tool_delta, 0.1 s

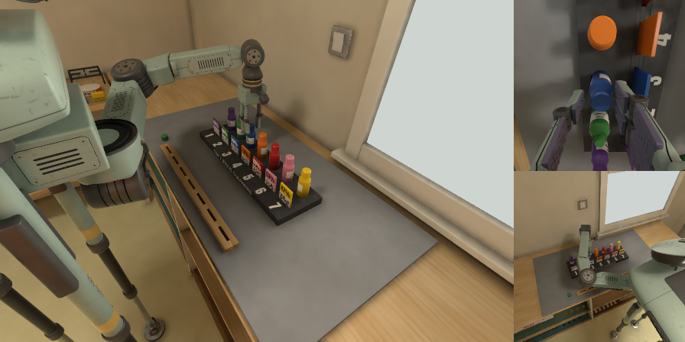R -9 475 836, 0 100 0, -84 0 -54, 43. Base. Camera 606, 1 64 77, 100 -2 0

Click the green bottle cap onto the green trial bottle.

R500500491500500500500
